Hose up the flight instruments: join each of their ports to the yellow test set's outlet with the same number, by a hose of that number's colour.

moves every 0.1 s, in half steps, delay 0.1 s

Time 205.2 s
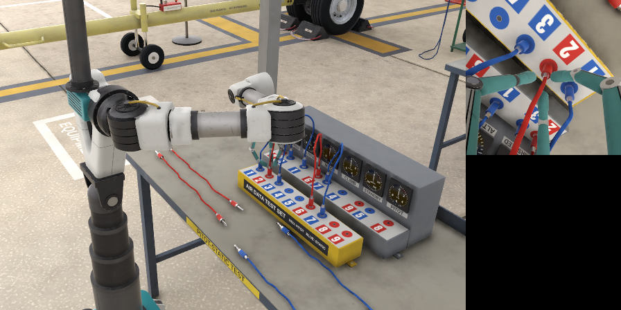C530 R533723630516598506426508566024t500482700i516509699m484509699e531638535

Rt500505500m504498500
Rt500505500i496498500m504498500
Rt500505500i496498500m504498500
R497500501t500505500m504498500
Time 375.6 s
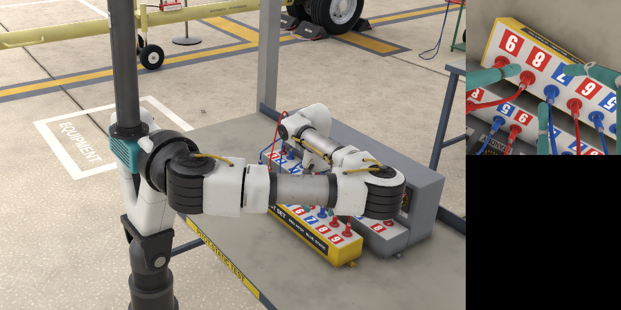C530 R564719558516599501445508583063t500461699i532518699m467518699e575646469

R448462416e493478428
R468474442
hold
hold
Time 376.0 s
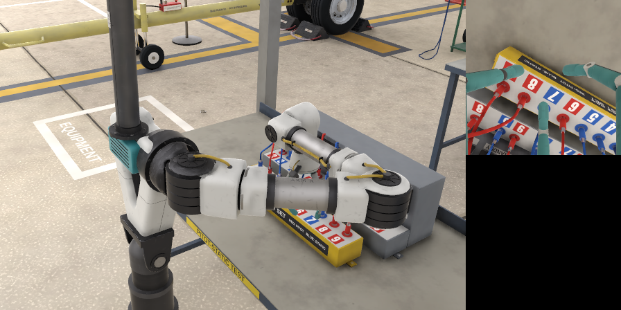C530 R554713545515599502445507583060t500463699i532518699m468518699e574642457

hold
hold
hold
hold
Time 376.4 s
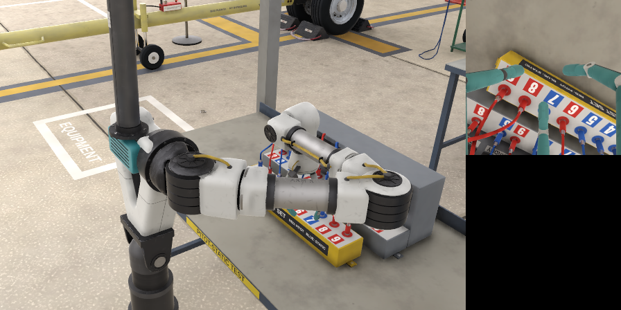C530 R554713544514599501445507583060t500463699i532518699m468518699e574642457

hold
hold
hold
hold
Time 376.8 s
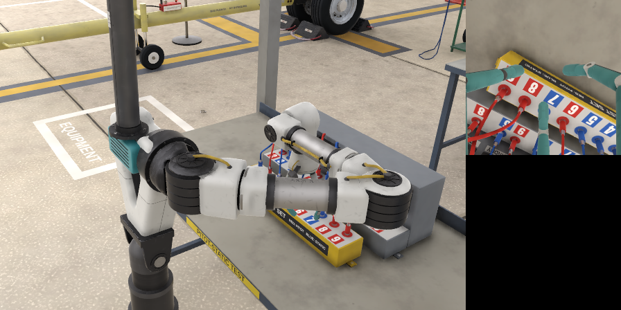C530 R554713544514599501445507583060t500463699i532518699m468518699e574642457

hold
hold
hold
hold
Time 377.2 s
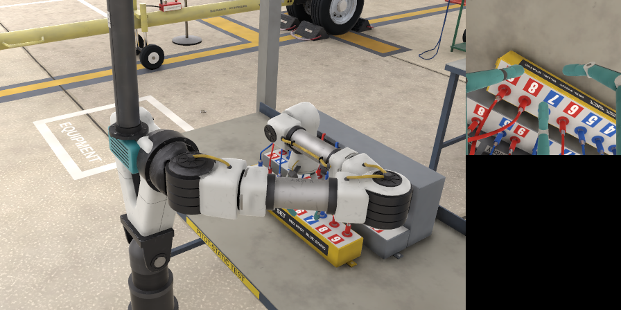C530 R554713544514599501445507583060t500463699i532518699m468518699e574642458

done
